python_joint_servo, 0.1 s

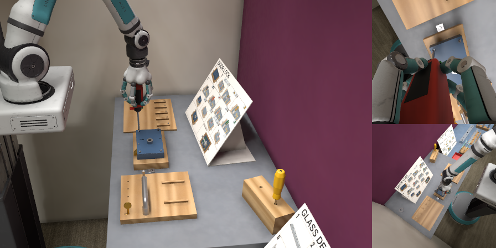R joints -36 24 127 3 30 110, 387 250 1017, -2 2 -100, 23 -97 -2, 39, tips 0 -29 146, 23 -5 145, 10 24 144, -19 20 145, -28 -12 146. Torso joints 826. Base. Camera 355 -1101 1713, 14 85 -51, 99 -15 2
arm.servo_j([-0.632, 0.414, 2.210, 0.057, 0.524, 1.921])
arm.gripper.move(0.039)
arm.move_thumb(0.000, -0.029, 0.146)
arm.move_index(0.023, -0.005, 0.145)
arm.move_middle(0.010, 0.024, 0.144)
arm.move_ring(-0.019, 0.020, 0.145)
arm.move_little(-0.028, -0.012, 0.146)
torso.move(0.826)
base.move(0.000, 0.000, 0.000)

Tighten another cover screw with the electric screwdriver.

arm.servo_j([-0.632, 0.423, 2.214, 0.060, 0.511, 1.918])
arm.gripper.move(0.024)
arm.move_thumb(0.000, -0.002, 0.131)
arm.move_index(-0.009, 0.006, 0.121)
arm.move_middle(-0.004, -0.006, 0.124)
arm.move_ring(0.000, -0.008, 0.123)
arm.move_little(0.008, -0.002, 0.123)
